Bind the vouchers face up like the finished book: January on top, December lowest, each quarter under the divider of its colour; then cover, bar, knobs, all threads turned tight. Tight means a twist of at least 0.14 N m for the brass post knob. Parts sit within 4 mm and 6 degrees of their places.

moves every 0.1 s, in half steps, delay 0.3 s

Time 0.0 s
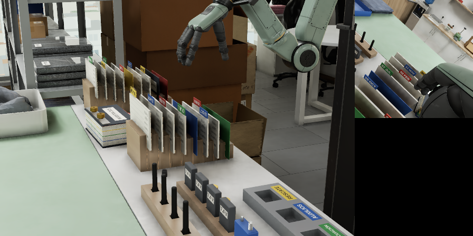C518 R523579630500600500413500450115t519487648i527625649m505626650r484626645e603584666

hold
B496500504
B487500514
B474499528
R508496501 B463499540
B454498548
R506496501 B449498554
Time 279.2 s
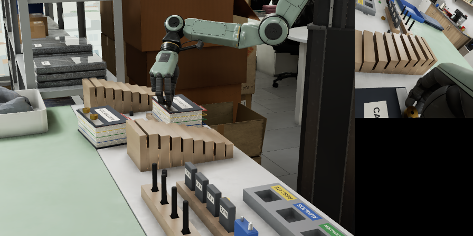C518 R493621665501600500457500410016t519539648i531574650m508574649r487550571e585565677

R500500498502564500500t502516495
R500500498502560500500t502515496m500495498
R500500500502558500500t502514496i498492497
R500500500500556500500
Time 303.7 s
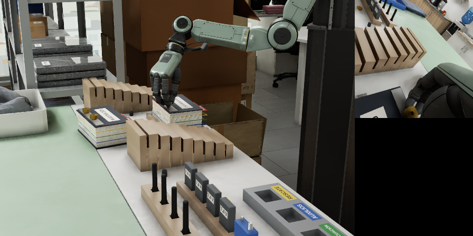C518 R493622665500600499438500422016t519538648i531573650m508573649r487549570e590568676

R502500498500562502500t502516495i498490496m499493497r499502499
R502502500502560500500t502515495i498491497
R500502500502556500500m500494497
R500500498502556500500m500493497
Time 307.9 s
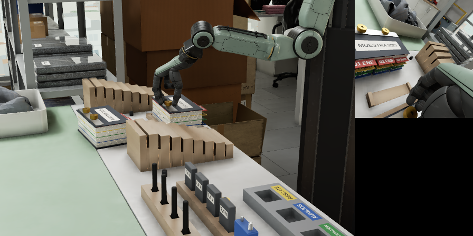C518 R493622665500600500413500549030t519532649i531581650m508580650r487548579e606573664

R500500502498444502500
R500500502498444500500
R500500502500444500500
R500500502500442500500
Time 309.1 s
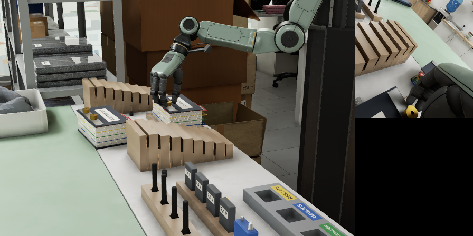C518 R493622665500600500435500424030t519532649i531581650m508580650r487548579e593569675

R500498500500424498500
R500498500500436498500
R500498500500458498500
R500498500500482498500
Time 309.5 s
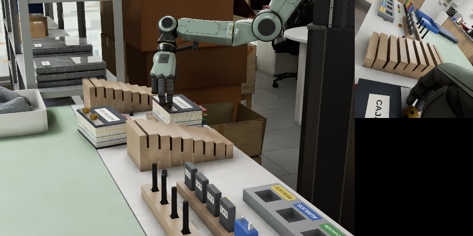C518 R493622665499600500491500400030t519532649i531581650m508580650r487548579e574559679

hold
R502500500500500500500
hold
Ri500498499
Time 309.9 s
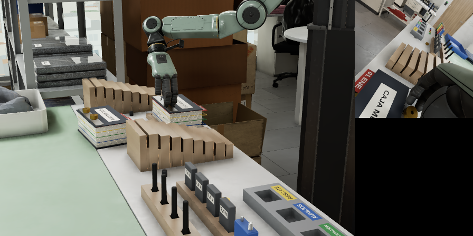C518 R492622665500600500524500403030t519532649i531581650m508580650r487548579e563551679

Rt500503500i500494499m500496500
Rt500507500i500494500m500493500
Rt500510500m500495500
Rt500504500i500495500m500495500
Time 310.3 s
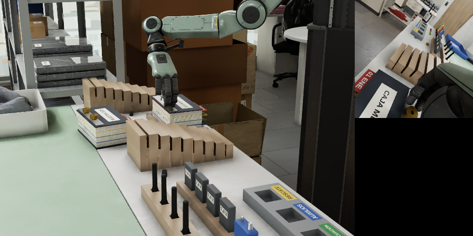C518 R492622665500600500525500403029t519532649i531580650m508580650r487548579e563551679

Rt500499500i500498500m500499500
Rt501514495i498491497m500492496r500500498
Rt503529489i497486494m500486493r500500496
Rt504534486i497483493m499483492
R500498500500510500500t504534486i497483494r500500496
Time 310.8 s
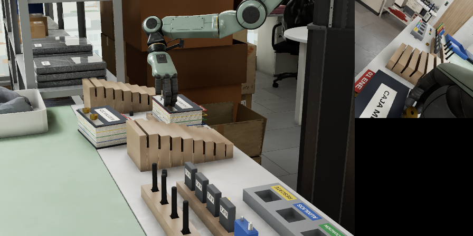C518 R492622665500600500524500403019t519537649i531575651m508575651r487548579e563551679

R500498500500528500500t504535484i497482493m499483492r500500497
R500498500500550500500r500500497
R500500500500568500500t504534485r500501497
R500500498500578502500t504532487i498483494r500501497
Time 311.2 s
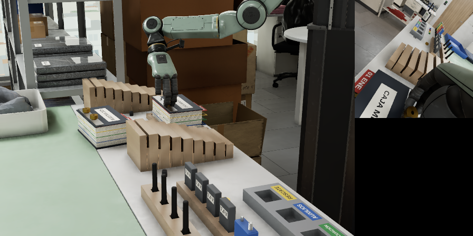C518 R493622665500600500522500402015t520539648i531573649m507574649r487548575e564551679

R502500500502582502500t503531487i498484494m499484493r500501497
R500500500502582500500r500501497
R500500498500578500500t503529488i497486495m499485493
R500500498500572502500t504528489i497487495r500501498
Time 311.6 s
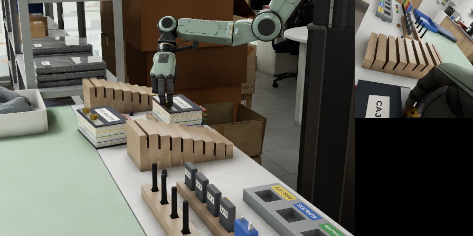C518 R493622665500600500474500403015t520539648i531573649m508574649r487549571e579562678

R500500498500568500500t506527490m500487494r500502499
R498500498500564500500t506526490
R498500500502560500500i497488496
R500498500502558500500m500488495
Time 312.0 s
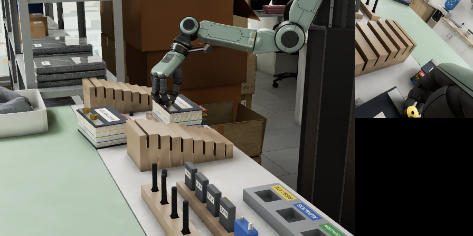C518 R493622665500600500424500435014t517540648i532572649m507573649r487550568e597571674

R500500498500556500500
R498500498500556500500
R498500500502556500500
R498500500502556500500
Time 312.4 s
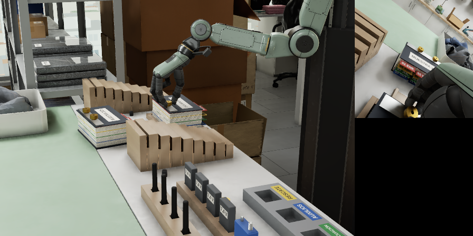C518 R493622665500600500403500477014t518540648i532573649m508573649r487552567e606573670

R498500500500558500500
R498500500500560500500
R498500500500560498500
R498500500500562498500
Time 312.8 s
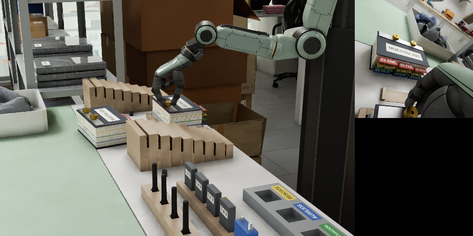C518 R493622665500600500402500519014t518540648i532572649m508573649r487552567e609574667

R498500500500568498500t506526490
R498500500500572498500
R498500500501576496500
R498500502501576496500
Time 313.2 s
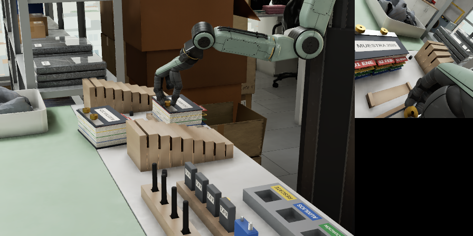C518 R493622664499600499421500561014t518540648i532572649m508573649r487552567e605573663

R500500502501568496500t508525491
R502498502501554496500
R504498503500530498500t511525491i497491496
R504498503500510498500t512524491
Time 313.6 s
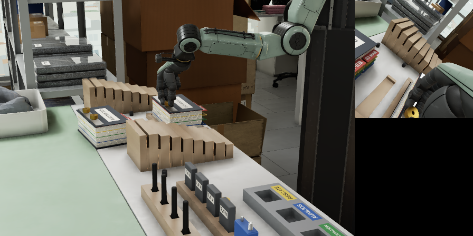C518 R492622664499600499466500594013t516540647i531571649m508574650r487552567e591568658

Rm499486494
Rt513525491
R504500501498506498500t512527490i498490496m499485493
R504500503498520498500
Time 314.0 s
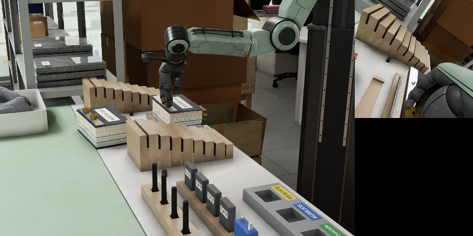C518 R492622664499600500490500599013t515540647i531570649m508575650r487552567e584564656

R504498503500528498500
R504498501500518498500
Rt512528489i497489496m500485493
Rm500484493
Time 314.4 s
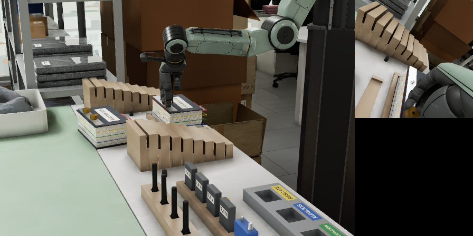C518 R492622664499600500496500600013t517540648i531571649m507574649r487552567e582563655

hold
R504498501500508500500
R504498503500522500500
R504498503500528498500
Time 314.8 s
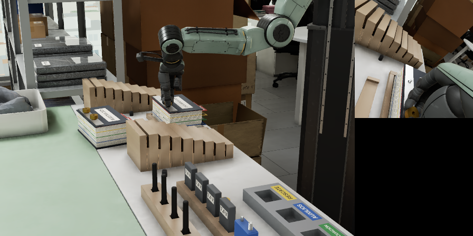C518 R492622664500600500503500600013t517540647i531570649m508575649r487552567e579562655

R504498501500520498500t514527489i497490496
hold
hold
Rt511518494i498494498m499489495
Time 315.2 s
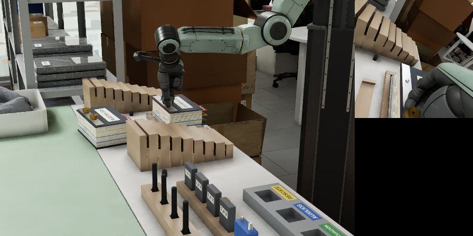C518 R492622664499600500514500599014t515540647i531570649m508575650r487552567e576560654

Rt503504499i500499499m500497499
Rt500499500i500501500m500501500
hold
R506500501498502498500i499501500m500501500
Rt501500500i499501500
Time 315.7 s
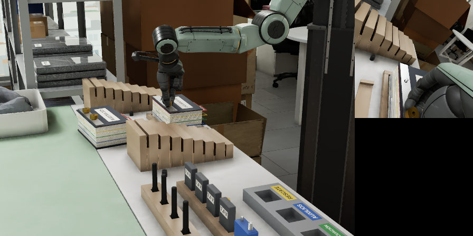C518 R492622664499600500517500599015t515539647i531570649m508576650r487552567e575559654

Rt501498500i500503500m500503500
Rt502492500i500508500m500507500r500498504
Rt504488500i500514500m500509500r500497507
Rt503489501i499514501m500509500r500497508
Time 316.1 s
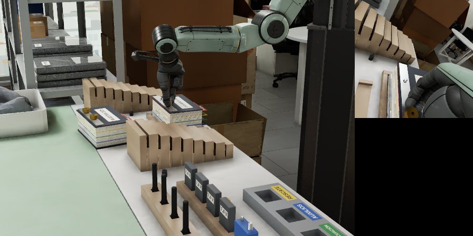C518 R492622664500600500518500598019t515537648i531573649m509577650r487552567e575559654

Ri499508501m500505500r500499507
Rr500499505
Rt501500500
Rt501500500r500500502
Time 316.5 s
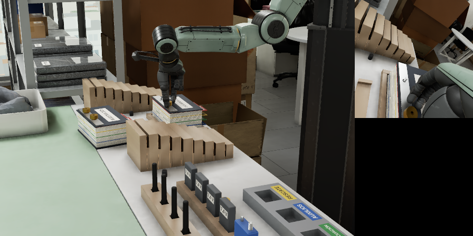C518 R493622664500600500518500598041t518526648i531586649m509586650r487549574e575559654

hold
R500498500
R500492500
R500476500
R501462496500496500500
